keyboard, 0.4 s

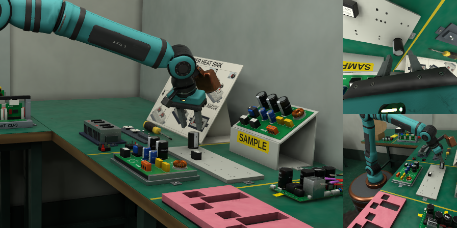R 78 353 1747, 21 90 38, -87 0 49, 43. Camera 442, 1 18 98, 100 -4 0

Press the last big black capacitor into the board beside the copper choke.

> d3 f1 w5 e1
